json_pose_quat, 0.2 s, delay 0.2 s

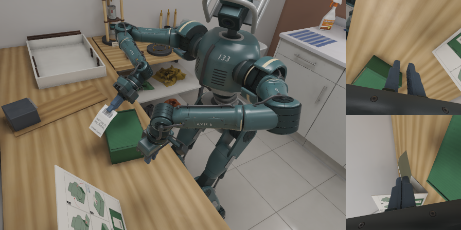R 525 -108 1015, 84 19 -50, -49 -10 -86, 0. L 521 167 994, 4 -21 -98, 98 20 0, 14. Base. Camera 813 601 1614, -50 -59 -64, -79 60 7
{"right": {"position": [0.525, -0.108, 1.015], "rotation": [0.391, -0.672, 0.547, -0.310], "gripper": 0.000}, "left": {"position": [0.521, 0.167, 0.994], "rotation": [0.085, 0.629, 0.770, -0.069], "gripper": 0.014}, "base": [0.000, 0.000, 0.000]}

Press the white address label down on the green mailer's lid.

{"right": {"position": [0.526, -0.108, 1.014]}, "left": {"position": [0.521, 0.166, 0.994]}, "base": [-0.022, 0.041, -0.234]}
